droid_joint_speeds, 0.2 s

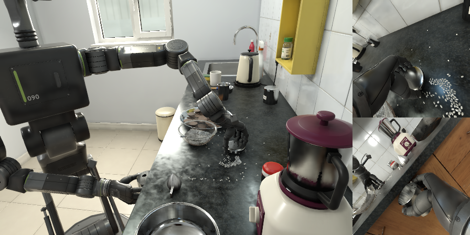R joints 11 1 -57 75 -137 -8 -126, 364 220 854, 3 100 -9, 100 -3 0, 68, tips 14 6 124, 20 88 125, 4 89 125, -12 89 121, -28 89 109. L joints 94 61 -120 80 -122 75 -64, 481 550 927, 3 1 -100, -9 -100 -1, 72, tips 14 -2 124, 22 -89 125, 4 -89 125, -13 -82 121, -28 -84 109. Torso joints 369. Camera 980 -40 1410, -76 50 -42, 57 82 -6

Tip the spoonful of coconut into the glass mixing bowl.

[0.00, 0.00, 0.00, 0.00, 0.00, 0.00, 0.00, 0.45, 0.000, 0.000, 0.000, 0.000, 0.000, 0.000, 0.000, 0.000, 0.000, 0.000, 0.000, 0.000, 0.000, 0.000, 0.000, 0.01, -0.01, 0.01, -0.03, -0.07, -0.18, -0.28, 0.41, 0.000, 0.000, 0.000, 0.000, 0.000, 0.000, 0.000, 0.000, 0.000, 0.000, 0.000, 0.000, 0.000, 0.000, 0.000, 0.000]
